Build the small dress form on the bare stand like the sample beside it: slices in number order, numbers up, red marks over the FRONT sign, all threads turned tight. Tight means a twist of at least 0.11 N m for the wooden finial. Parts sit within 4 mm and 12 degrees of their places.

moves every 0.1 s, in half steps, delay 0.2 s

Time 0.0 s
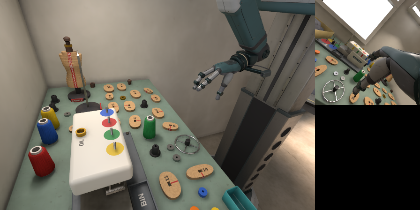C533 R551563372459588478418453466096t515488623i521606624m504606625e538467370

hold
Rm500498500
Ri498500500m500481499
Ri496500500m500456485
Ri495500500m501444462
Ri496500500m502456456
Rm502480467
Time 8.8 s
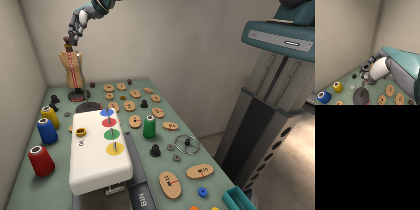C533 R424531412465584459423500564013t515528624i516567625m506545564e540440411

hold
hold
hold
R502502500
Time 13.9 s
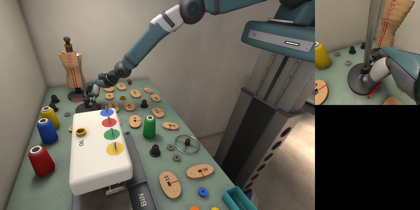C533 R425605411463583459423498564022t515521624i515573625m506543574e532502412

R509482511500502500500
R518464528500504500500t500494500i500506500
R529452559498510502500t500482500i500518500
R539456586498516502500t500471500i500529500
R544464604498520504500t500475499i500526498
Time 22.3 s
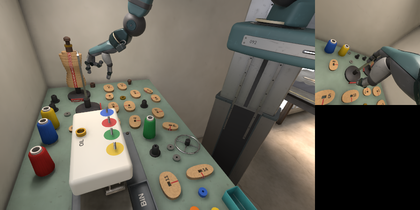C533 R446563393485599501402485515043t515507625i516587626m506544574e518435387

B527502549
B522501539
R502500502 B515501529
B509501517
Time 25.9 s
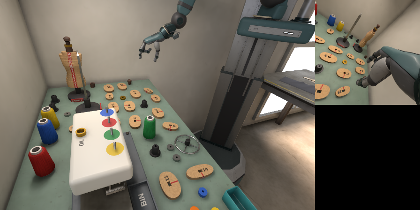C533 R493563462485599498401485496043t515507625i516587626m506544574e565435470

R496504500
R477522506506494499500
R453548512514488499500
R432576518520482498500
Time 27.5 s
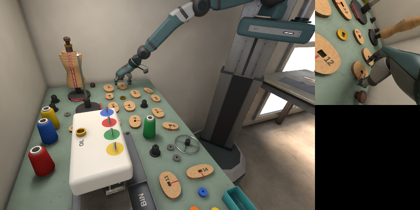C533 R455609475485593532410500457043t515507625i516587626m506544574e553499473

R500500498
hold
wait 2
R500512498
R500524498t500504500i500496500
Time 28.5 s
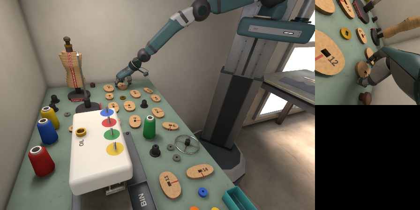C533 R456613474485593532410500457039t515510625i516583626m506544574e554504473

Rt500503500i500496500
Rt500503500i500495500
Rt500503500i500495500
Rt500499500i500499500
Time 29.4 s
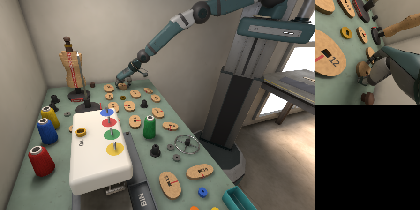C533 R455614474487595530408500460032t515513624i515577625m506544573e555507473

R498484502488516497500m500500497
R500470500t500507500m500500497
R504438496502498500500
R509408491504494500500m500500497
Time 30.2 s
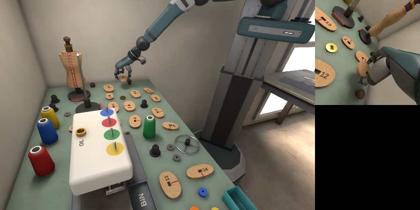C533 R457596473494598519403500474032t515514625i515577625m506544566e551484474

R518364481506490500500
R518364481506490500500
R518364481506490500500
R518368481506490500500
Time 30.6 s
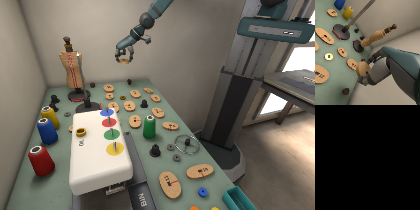C533 R460567469491597523406499467032t515514625i515577625m506544565e555455471

R513386483506490500500
R511414487
R507454493502496498500
R500484498
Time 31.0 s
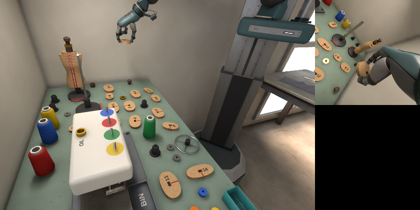C533 R464541465488596526408499460032t515514625i515577625m506544565e565435470

R498498500
hold
hold
B506500500
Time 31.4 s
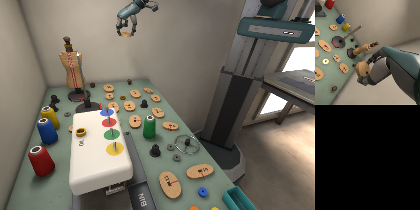C533 R465535464488596527409500458032t515514625i515577625m506544565e567432470

B516500498
B529500497
B540500495
B550500494
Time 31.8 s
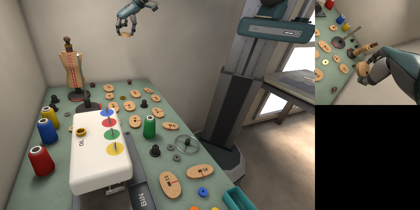C533 R464534463488596526409500459032t515514625i515577625m506544565e566432467

B557499492
B563499492
B567499493
B568500494
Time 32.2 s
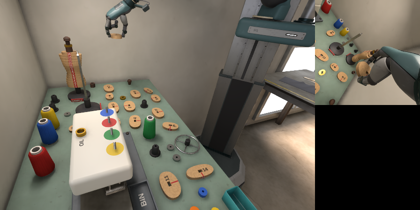C533 R454535448489596527408500460032t515514625i515577625m506544565e556432451

B568500493
B564499492
B559499491
B552500495
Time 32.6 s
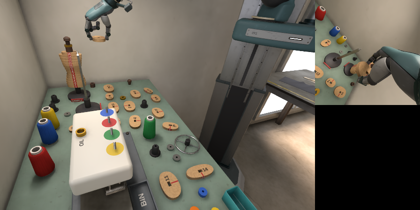C533 R440535426489596527408500462032t515514625i515577625m506544565e543432428

B543500497
B532500496
B520500497
hold
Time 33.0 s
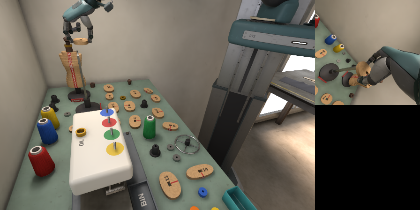C533 R428535410490596527407501464032t515514625i515577625m506544565e531432410

hold
hold
R501498506 B501500500
R500500506
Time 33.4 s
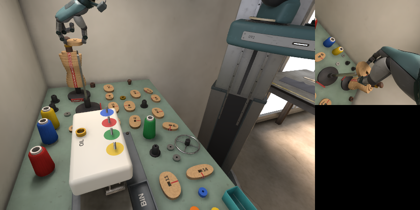C533 R426535407490596527407500464032t515514625i515577625m506544565e529432406

R500500506500502502500
R502498504
R502498504500500500500
R500500500
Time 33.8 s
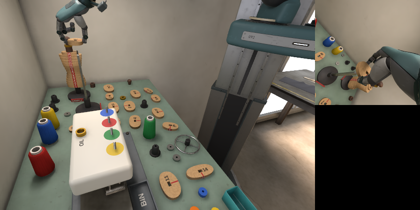C533 R426535407490596528406500465032t515514625i515577625m506544565e529432406

hold
R500502500
R500516500498502500500t499507499m500501499
R498532498496504498500
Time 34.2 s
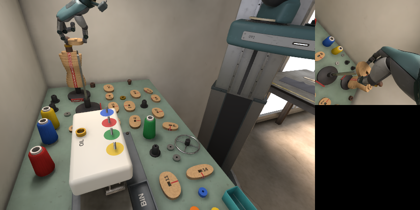C533 R426535408490596528406500465032t515514625i515577625m506544565e529432406

R496536496496504498500
R498532498
R500524500
R502524500
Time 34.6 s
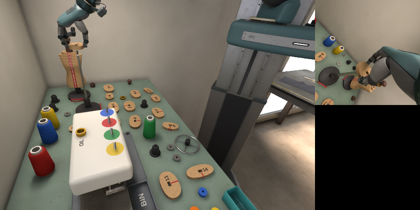C533 R426540407491596526406501467032t514514624i515577625m506545565e527435406

R500524500
R500524498
R500528498
R500538500
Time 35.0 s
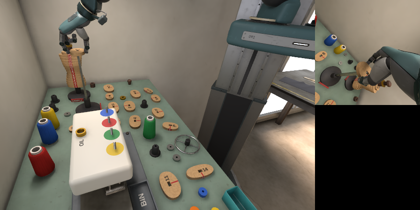C533 R426545407491596526406500467032t514514624i515577625m506545565e525438406

R500566502
R500592502
R500604500t501505500i500495500
R508630501t501504500
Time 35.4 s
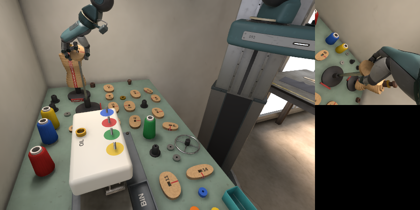C533 R426554407491596526406500467025t514518624i515572625m506545564e522443406

R512670505
R480512502500500498500t501507500i501497500
Ri501497499
Rt500508499
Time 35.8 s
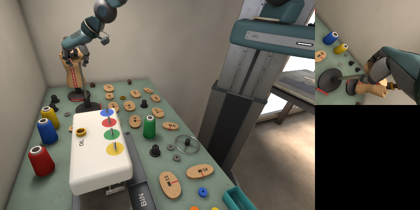C533 R424557405484595526406493466023t515519624i515567625m507546563e519448405

Ri500498500
hold
R496508504t499504500i499502501m500499501
R498498504t499497500i499510501m500500502
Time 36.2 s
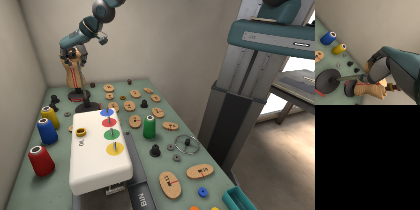C533 R422557406483595526406492466019t516521624i516565624m507545564e520447405

R500490502t498489501i499518501m500499505
R498480502t499487500i500519500m500498508
R498478500t499489500i500513500m500499508
R498486500t499493500m500500507
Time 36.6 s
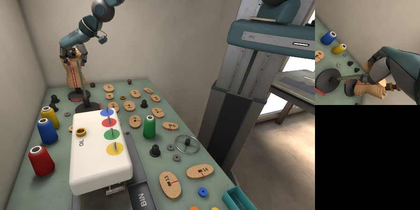C533 R422556406484595526406493467027t516517624i515573625m507545566e520446406

Rm500500503
Rt499500500
Rt500503500
hold
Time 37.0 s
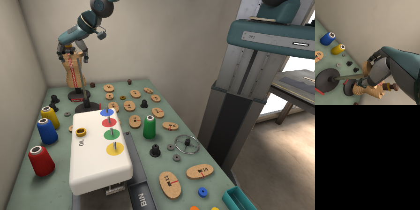C533 R422554406485595526406494467045t515505625i515586625m507544575e521445406

R500500500500500498500t500501500i500499500
R502500500t500503500i500495500m500500498
R506500500500500496500m500500497
R506500500t500503500i500496500m500500497
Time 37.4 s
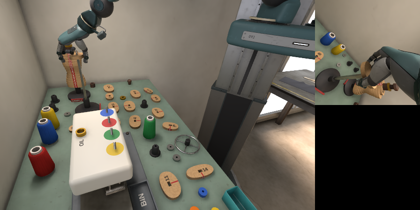C533 R422554406485596526406495467043t515506625i515586625m507544575e521445406

R506500500500498496500t500504500i500496500m500500497
R506500500t500504500m500500497
R504498500500498496500t500504500m500500503
R504498500t500504500
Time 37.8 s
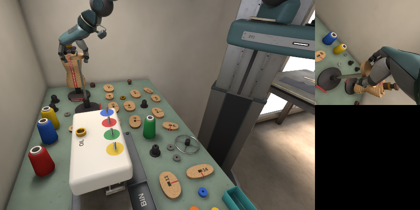C533 R423554406488596526406497466038t515509625i515581625m507544572e521444406

R504500500500500498500t500499500
R506500500500500498500t500503500i500496500m499500500
R506500500500500496500t500503500i500495500m500500497
hold
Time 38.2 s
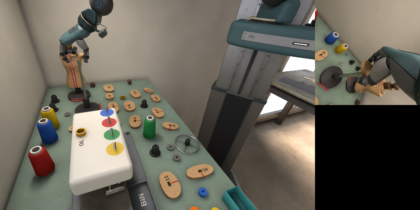C533 R424554406489596526406499466033t515513625i515578625m507543574e521444406

Ri500502500m500500501
hold
hold
R500510500500500502500
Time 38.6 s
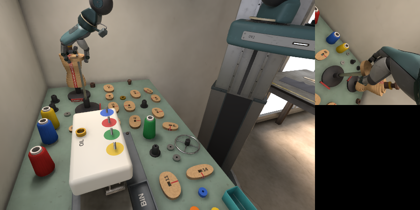C533 R425554406491596526406501466030t515515625i515577626m506543572e522443406

R500520500502500504500
R502528500501500506500
R502530500501500506500
R502540500500500504500
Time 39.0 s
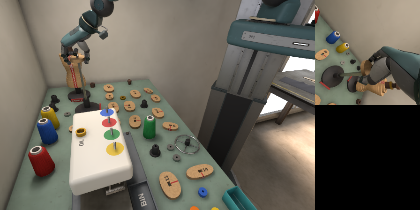C533 R425556407490596527406499465031t515515625i515579625m506543574e521445406

R500550500i500499500
R500562500
R500568500
R500572500
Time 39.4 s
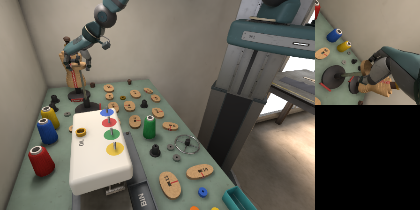C533 R425564407487595527406497465031t515515625i515579625m506543574e519450406

R500572500
R500574500
R502574500
R502572500
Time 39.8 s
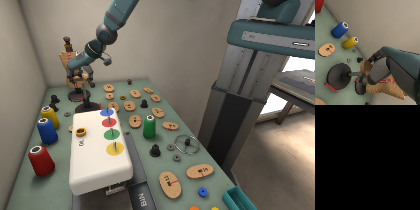C533 R425578407487595527406497465031t515515625i515578626m506543574e515461406

R500568500
R500558500
R500544498
R500530498m500500501
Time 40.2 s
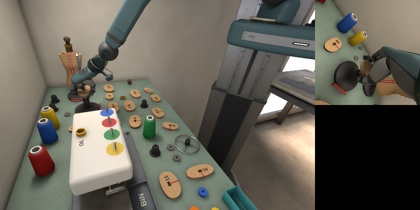C533 R425594407487595527406497465031t515515625i515578626m506543574e513475406

R502522498t500494500i500506500
R500512500t500492500i500508500
Ri500507500
hold
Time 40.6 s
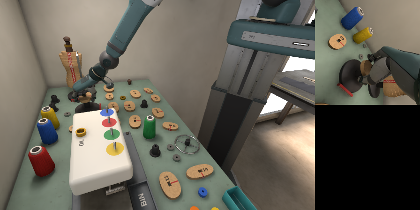C533 R425601407487595527406497465031t515515625i515579626m506543575e513482406

hold
hold
Rm500500499
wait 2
R505478492500498500500
R511452487t500497500i500503500
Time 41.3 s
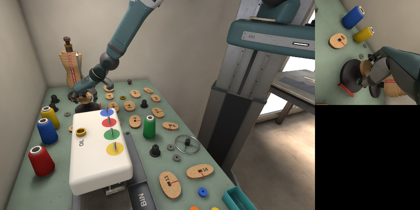C533 R425602407487595527406497465042t515507625i515586626m506543574e513482406

R527426486498500498500
R545418492496502496500
R559440511495508492500t500499500
R567476534495512490500
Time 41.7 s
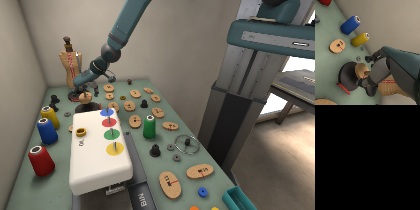C533 R429591404487596526406497465046t515505625i515588626m506543574e513472405

R559512557497512488500
R542532572501510490500
R521538580508504497500
R505536587514496503500
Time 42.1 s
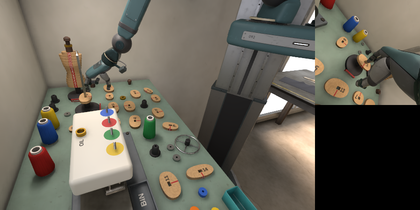C533 R442587412495597524404502472046t515505625i515588626m506543574e516459408

R484526597525488510500
R467520608533480517500
R461518613540478521500
R464524615544478522500
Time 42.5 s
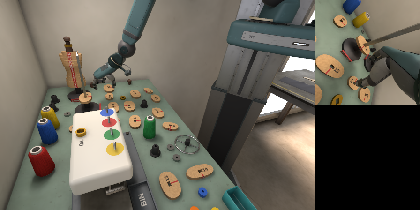C533 R441594431490592537405502468046t515505625i515588626m506543574e515465417

R477540612542484522500
R493558606539490519500
R507564581527496514500
R516558553515500509500
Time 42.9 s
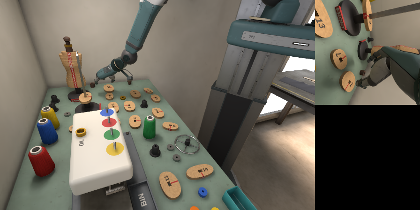C533 R434600456472575560410501456046t515505625i515588626m506543574e516479427

R512534525
R505512508504500502500
hold
hold
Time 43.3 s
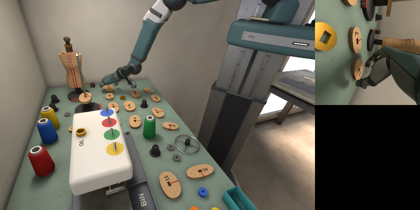C533 R436609466468567567410500456046t515505625i515588626m506543574e518493432

R500512500
R500524498t500504500i500496500
R500530498
R500524498i500496500
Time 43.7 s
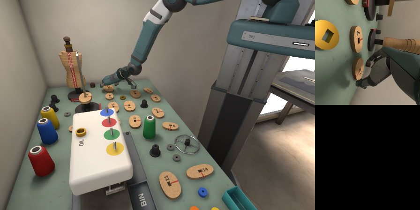C533 R436611466468567567410501456046t515505625i515588626m506543574e518495432

Rt500504500i500496500
Ri500496500
R500500500t500503500i500496500
Rt500503500i500495500
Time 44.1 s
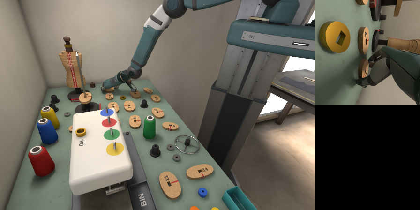C533 R436615466467567567410501456039t515509625i515583626m506543574e519500432

Rt500503500i500495500
Rt500501500i500498500
R500500500496502500500t500505500i500495500m500500498
R498498502484510495500t500506499m500500497
R496496504471518488500t501508499i501493499m500500497
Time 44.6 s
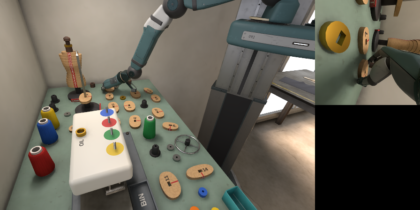C533 R436615466468567567410500456036t515510625i515580626m506543574e519500432

R496494504461526485500m500500497
R494494505457534484500i501492499m500500497
R494494505455538488500m500500497
R496494506459538491500m500500497
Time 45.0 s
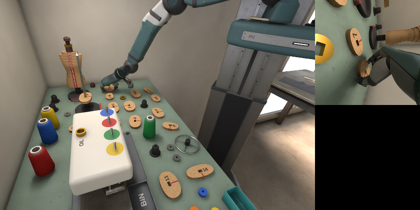C533 R436615466482582554405499470035t515512624i515580625m506544570e519497433

R498494504468532495500
R498492502478522498500t500507500m500500497
R500484500490512499500
R503470492498502500500
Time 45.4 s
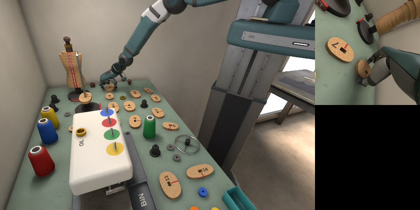C533 R436614466498595532400500495035t515512624i515579625m506544567e519496434

R513452469502494500500
R525438440504488500500
R539432417504484498500
R552432404504480498500
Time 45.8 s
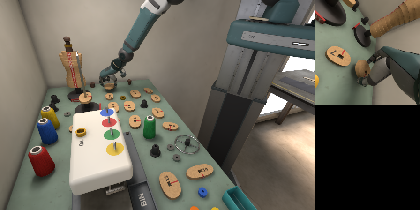C533 R438607462498595531400500495035t515511624i515579625m506544565e518488434

R556432400506478500500
R558430400506478500500
R558426400504478500500
R556424402504478500500
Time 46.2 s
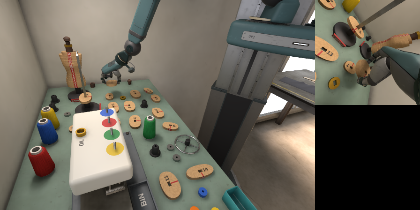C533 R448592442493594534402500481035t515511624i515579625m506544565e517465426

R552424402504478500500
R548424400504476500500
R551426398504474500500
R550430402504474502500
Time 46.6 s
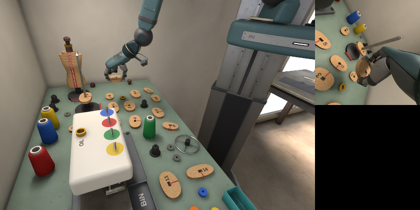C533 R459576422487593535406499466035t515511624i515579625m506544565e521446415

R547444416504478502500
R537460437504482500500
R521478464502490500500
R505492484
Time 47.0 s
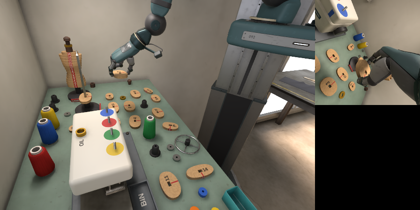C533 R468563404479591535413499450035t515511624i515579625m506544565e529431404

hold
hold
hold
B505500493
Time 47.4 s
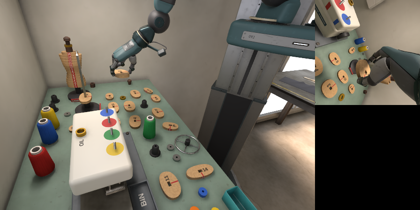C533 R470561401478591535415499448035t515511624i515579625m506544565e531428402

B514500481
B525499466
R496502498 B534499453
R498502500 B542498442
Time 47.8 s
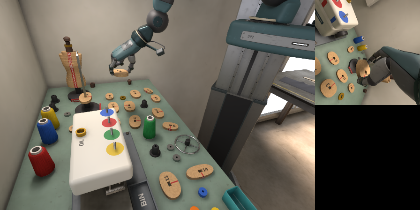C533 R468561403479591536413499451035t515511624i515579625m506544565e530428401

B548497434
R500500502 B553496427
B556496425
B556496424
